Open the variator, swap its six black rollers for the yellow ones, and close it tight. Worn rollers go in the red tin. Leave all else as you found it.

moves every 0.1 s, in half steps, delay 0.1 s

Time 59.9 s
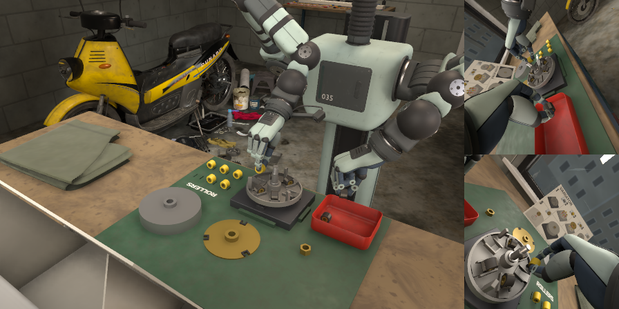C529 R516609423486597479444475421003t513528604i513550605m505537553r491536547e509527496 L556611406499600500598501483003t513472604i514450606m505462552r491464547e644537419

hold
R500510500496500504500 L500512502
R500522500494498506500 L500528504
R502526500e497520480 L502544504
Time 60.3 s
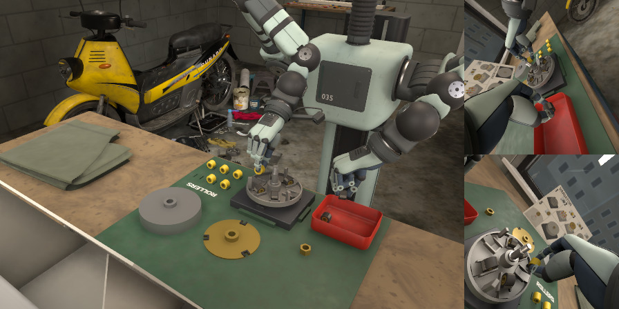C529 R516610422484596478445472421003t513528604i513550605m505537553r491536547e509527496 L556613406499600500598501483003t513472604i514450606m505462552r491464547e643537419

R502522504 L500550502t503485495
R504518510 L500544504
R507514516500500498500 L500530504t503489497i501512496
R502510508512500491500 L500514504t500496499i500504499
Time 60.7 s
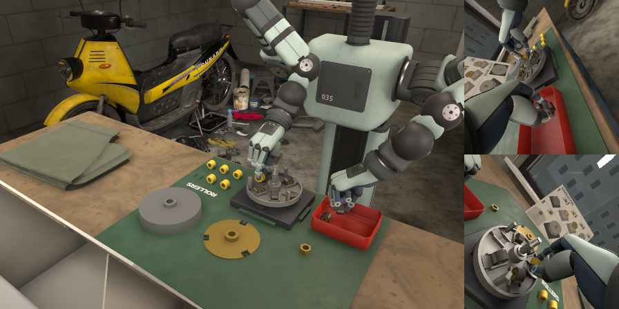C529 R516615423483596477446471421003t513528604i513550605m505537553r491536547e509530492 L556623406499600500598501482003t514472604i514450605m505462552r491464547e641541416

R496506496521502485500t502511497i502490497m500501500 Lt499500500i500499500
R494504494515502487500t500503499i500496499m500501500 Lt499500500
Rt500499500i500501500m500499500 Lt499501500i500499500
Rm500499500
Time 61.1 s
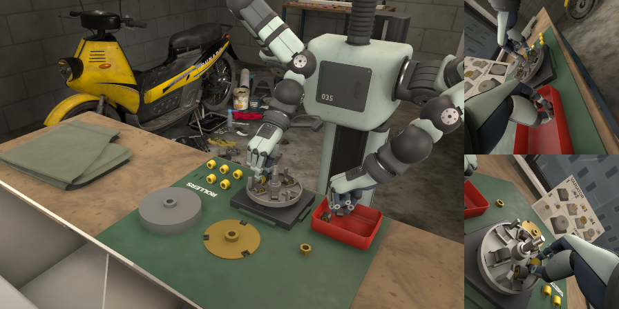C529 R516617423491599486443483419004t513527604i513550605m505538553r491536547e506531493 L556624406499600500598501482006t514473605i514448606m505462552r491464547e641542415

R500498502500500500500t500499500i500501500 L500496502t500503500i500497500
Ri500501500 L500482502t500507499i500493499m500501503r500501502
Rt500497500i500503500 L500464502t499506500i499494500m500502506r500502505
Rt500497500 L500436504t499503500i499496500m500501507r500502506e513480515
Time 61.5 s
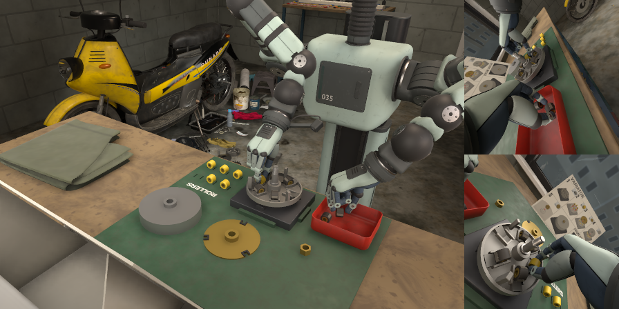C529 R516617423491599487443484419006t513525604i513552605m505537553r491536547e506531493 L556622406499600500598501483012t513477604i514444605m505463554r491464547e641541416

R500496504500498500500m500500501 L498412504498498500500i499499500m500501506r500502505e515470523
R500482504i500502500m500499504r500499504 L494398506496496500500m500500504r500501504e509462530
R498466506500500500500t500499500i500502500m500500505r500498505 L484400511496496498500r500500503e497460530
R489452517t500497500i500504500r500498506 L459428528496496498500m500500502
